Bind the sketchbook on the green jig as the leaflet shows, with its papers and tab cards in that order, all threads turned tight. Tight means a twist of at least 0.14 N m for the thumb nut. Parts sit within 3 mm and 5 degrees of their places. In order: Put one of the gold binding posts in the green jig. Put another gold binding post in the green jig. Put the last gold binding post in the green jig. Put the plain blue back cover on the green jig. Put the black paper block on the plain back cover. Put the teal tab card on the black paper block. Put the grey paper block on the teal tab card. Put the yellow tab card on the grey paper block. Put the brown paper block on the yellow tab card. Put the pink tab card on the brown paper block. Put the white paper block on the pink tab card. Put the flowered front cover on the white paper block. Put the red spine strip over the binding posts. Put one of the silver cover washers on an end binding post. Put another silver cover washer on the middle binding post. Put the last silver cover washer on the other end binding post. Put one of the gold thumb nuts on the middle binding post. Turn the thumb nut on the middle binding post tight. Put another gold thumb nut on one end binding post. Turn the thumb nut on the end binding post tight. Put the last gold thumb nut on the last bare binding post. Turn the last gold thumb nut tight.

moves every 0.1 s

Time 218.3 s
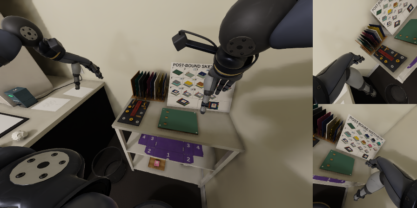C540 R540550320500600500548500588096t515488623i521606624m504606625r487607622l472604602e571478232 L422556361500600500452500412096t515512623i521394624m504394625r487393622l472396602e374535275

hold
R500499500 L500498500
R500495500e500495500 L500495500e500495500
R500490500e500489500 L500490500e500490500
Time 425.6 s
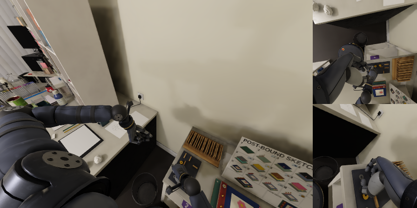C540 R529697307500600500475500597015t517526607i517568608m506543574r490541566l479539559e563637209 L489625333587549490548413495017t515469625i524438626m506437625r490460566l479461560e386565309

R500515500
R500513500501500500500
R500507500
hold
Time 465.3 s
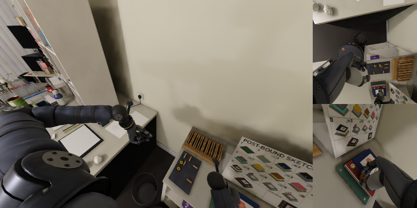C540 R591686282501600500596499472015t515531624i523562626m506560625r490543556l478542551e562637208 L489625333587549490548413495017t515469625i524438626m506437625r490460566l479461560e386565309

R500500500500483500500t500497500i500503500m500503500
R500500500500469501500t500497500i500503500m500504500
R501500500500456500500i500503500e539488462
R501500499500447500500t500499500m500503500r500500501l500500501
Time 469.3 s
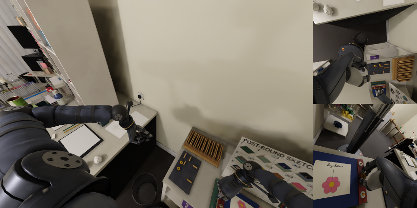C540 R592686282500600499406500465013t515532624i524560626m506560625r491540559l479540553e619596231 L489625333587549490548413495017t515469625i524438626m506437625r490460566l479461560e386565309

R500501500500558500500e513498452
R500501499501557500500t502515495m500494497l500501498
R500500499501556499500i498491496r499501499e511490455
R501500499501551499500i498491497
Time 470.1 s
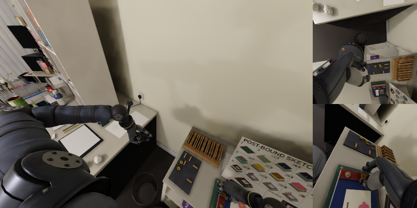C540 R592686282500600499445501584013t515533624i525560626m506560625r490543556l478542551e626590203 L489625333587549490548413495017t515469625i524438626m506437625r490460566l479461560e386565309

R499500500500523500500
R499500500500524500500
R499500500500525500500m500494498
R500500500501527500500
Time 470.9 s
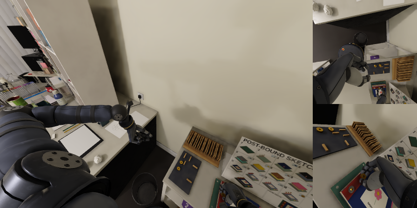C540 R591686282499600500531501595012t515532624i524560625m506560625r490543556l478542551e610609186 L489625333587549490549413495017t515469625i524438626m506437625r490460566l479461560e386565309

R500500501500550499500
R500500501500555499500
R500500501500557499500e441541523
R500500501499557499500
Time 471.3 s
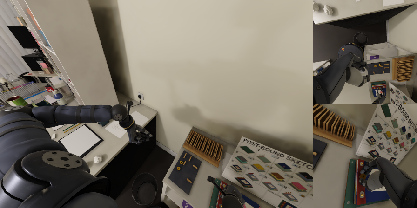C540 R592686282499600501586500552012t516532624i525560625m506560625r490543556l478542551e587627189 L489625333587549490548413494017t515469625i524438626m506437625r490460566l479461560e386565310

R500500501499556499500
R500500501499552499500t503515495i497491497e454519544
R499500501499539500500m500495498
R499500501499525500500
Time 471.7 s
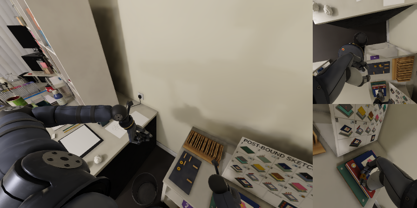C540 R592686281500600500597500476013t516532624i523560626m506560625r490543556l478542551e567636205 L489625333587549490548413495017t515469625i524438626m506437625r490460566l479461560e386565309

R500500501499512500500t502515495
hold
R500500501500500500500
hold
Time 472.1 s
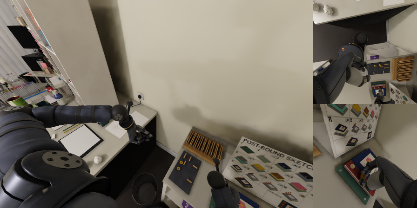C540 R592686282500600500595500470013t516532624i523560626m506560625r490543556l478542551e565636209 L489625333587549490548413495017t515469625i524438626m506437625r490460566l479461560e386565309

R500500500
R500500500t501515495
R500500500500499500500t501507498i499495499m500498499
R500500500500498500500t500499500i500501500m500501500
R500500500500492500500t500498500i500502500m500502500
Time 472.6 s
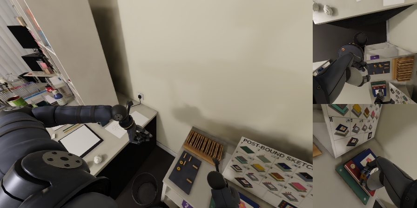C540 R591686282500600500596500471014t516532624i523561626m506560625r490543556l478542551e565636208 L489625333587549490548413495017t515469625i524438626m506437625r490460566l479461560e386565309

R500500500500485500500t500497500i500503500m500503500
R500500500500474500500t500497500i500503500m500504500e522494477
R501500500500461500500m500503500
R500500499500452500500t500499500i500503500m500502500r500500501l500500501
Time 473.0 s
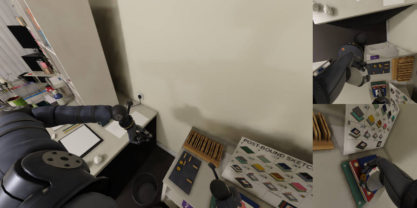C540 R592686282501600499599499510021t516528624i523565626m506564625r490543556l478542551e574634199 L489625333587549490548413495017t515469625i524438626m506437625r490460566l479461560e386565309

R500500499500447501500m500501500r500498504l500498504e552473463
R500500499500446501500m500501500r500499504l500499503
R500500500500446501500t499500500l501498505
R499500500500447501500r500499505l501499504e555457490
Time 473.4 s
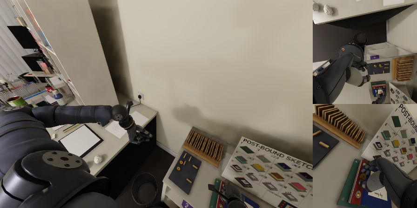C540 R591686282501600499561500579023t516528624i523567626m506566625r490542560l478540554e596620186 L489625333587549490548413495017t515469625i524438626m506437625r490460566l479461560e386565310

R500499500501449501500r500499505l501499504
R501499500500454501500
R501499500500460501500r500500502l500500502
R501500500500465501500r500500502
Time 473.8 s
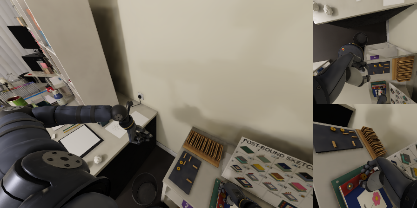C540 R591686282501600499503501600023t515528624i523567626m506566625r490541564l479539558e616603189 L489625333587549490548413495017t515469625i524438626m506437625r490460566l479461560e386565309

R501500501500468501500
R502499501501472501500
R502499501501476501500
R502500501500478500500
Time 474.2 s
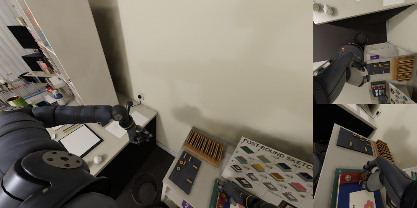C540 R591686281500600500455500589023t515528624i523567626m506566625r490541566l478539559e625591200 L489625333587549490548413495017t515469625i524438626m506437625r490460566l479461560e386565309

R501499501499478500500
R500499500499476500500
R500500500500469500500e496510509
R499500501500461501500
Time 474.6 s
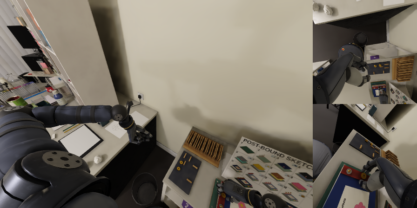C540 R592686282501600499424502565023t515528624i523567626m506566625r490541566l478539559e626590207 L489625333587549490548413495017t515469625i524438626m506437625r490460566l479461560e386565309

R499499501500454501500
R500499501500449501500
R500500501500446500500
R500500501500445500500e488504548
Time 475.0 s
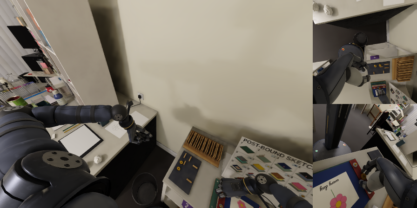C540 R591686282500600500400500497023t515528624i523567626m506566625r490541566l478539559e622595221 L489625333587549490549413495017t515469625i524438626m506437625r490460566l479461560e386565309

R500500500499445499500
R501500501499445499500
R500500501500447499500e485498539
R500500500500449499500t500502500i500496499m501498500
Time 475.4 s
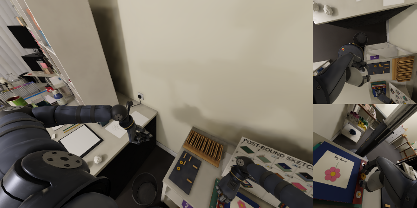C540 R591686282499600500434500425023t515528624i523567626m506566625r490541566l478539559e616595239 L489625333587549490548413495017t515469625i524438626m506437625r490460566l479461560e386565309

R501500500500460499500t500504500i500493499m501496500
R501500500500473499500m500496500
R501500500500486499500t500504500i500496500m500495500
R500501500500495500500t500502500i500499500m500499500
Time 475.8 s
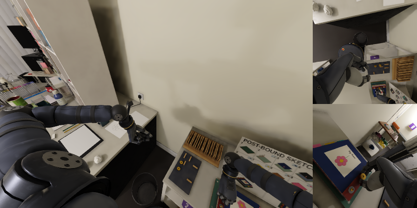C540 R592686282500600500471500404017t515530624i524562625m506562625r490541566l478539559e613594245 L489625333587549490548413495017t515469625i524438626m506437625r490460566l479461560e386565309

Rt501509497i499496498m500497498r500500498l501500499
Rt501515495i499493497m499495497r500500497l501500497
R500500500t501511496i499494498m499496498
R500500500500507499500t501511497i499492498m500495499r500500497
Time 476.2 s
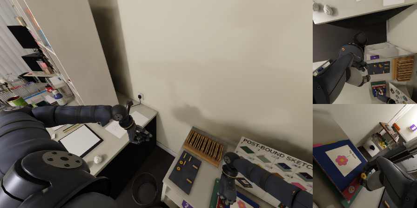C540 R591686282500600500473500404014t515533623i524562625m506561624r490540563l479539557e613595246 L489625333587549490548413495017t515469625i524438626m506437625r490460566l479461560e386565309

R500500500500517499500t501510497r500500497l501501498
R501500499500531500500l501501498e507501487
R501500499500544500500r500500497l500500498
R501500500500552500500t502513497m499495498l500500498
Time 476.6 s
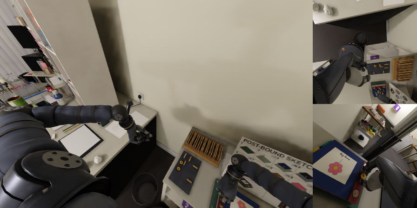C540 R592686282501600499435500424014t514532624i524561625m507561625r490540561l479540555e616595240 L489625333587549490548413495017t515469625i524438626m506437625r490460566l479461560e386565309

R501500500501555500500t502515496i498491497m499494497r500501497l500500498e516501460
R501500499501557500500t503516495m499493497l500501498
R500500499501557500500i498490497m500493497r500501498l500501498
R500500500501556500500r500501498e512493454
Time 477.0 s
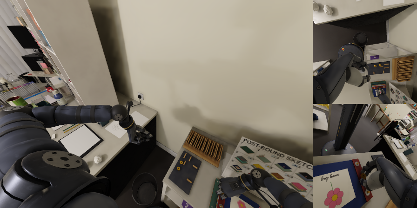C540 R592686282501600499401501488013t514533624i523561625m506560625r490541558l478541552e622596221 L489625333587549490548413495017t515469625i524438626m506437625r490460566l479461560e386565309

R500500500501553500500l500501499
R500500500501546500500
R500500500501539500500r499501499
R500500500501532500500t503514496i499491497m500494498
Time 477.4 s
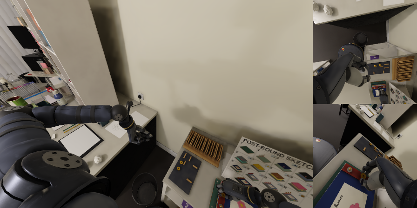C540 R592686282501600499419501559013t515533624i524561625m506560625r490542556l478542551e625592207 L489625333587549490548413495017t515469625i524438626m506437625r490460566l479461560e386565310

R500500500501526500500t503510497i499493497m500496498e505490492
R500500500500522500500
R500500500500521500500
R499500500500520500500r500501500
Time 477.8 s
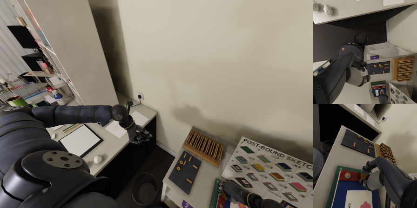C540 R592686282501600499450501587014t515532624i524561625m506560624r489543556l478542551e626589203 L489625333587549490548413495017t515469625i524438626m506437625r490460566l479461560e386565309

R499500500500520500500
R500500500500520500500t503513496
R500500500501520500500t503515495i498492498m500495498
R499500500501522500500t503516495i498491498
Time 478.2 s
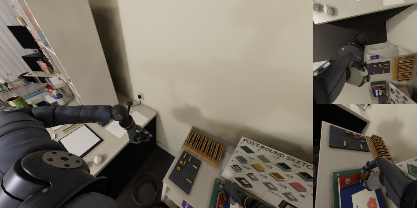C540 R591686282500600500478500598014t515532624i524561625m506560624r490543556l478542551e621596194 L489625333587549490548413495017t515469625i524438626m506437625r490460566l479461560e386565310

R499500500500524500500t504517494m499494497
R500500501500527500500i499490497
R500500501500531499500
R500500501500536499500
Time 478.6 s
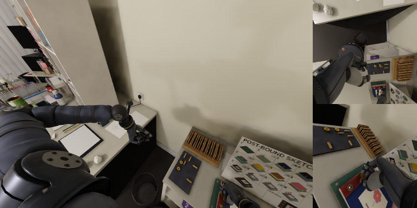C540 R591686282500600500512500599013t514532624i524561625m506560624r490543556l478542551e612607187 L489625333587549490548413495017t515469625i524438626m506437625r490460566l479461560e386565310

R500500501500541499500
R500500501500546499500
R500500502500551500500e450539514
R500500502500553500500m500495499
